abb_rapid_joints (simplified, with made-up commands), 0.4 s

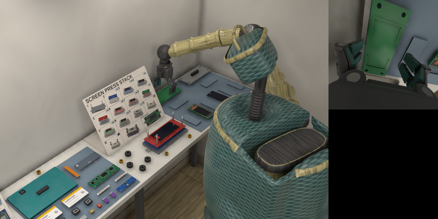R joints 109 26 52 78 115 67 114, 886 -149 62, -1 0 -100, -95 -30 1, 100. Torso joints 643. Base. Camera -717 854 1306, 68 -43 -59, -52 -85 1
MoveAbsJ [108.8,25.6,52.2,78.1,115.1,67.1,114.1], v10, fine, tool0;
g_MoveTo 99.8;
Set_torso [643.4];
Set_base [0.0,0.0,0.0];

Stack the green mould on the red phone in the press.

MoveAbsJ [107.3,24.9,51.8,77.0,114.2,65.4,114.0], v60, fine, tool0;
Set_base [0.1,0.0,0.0];
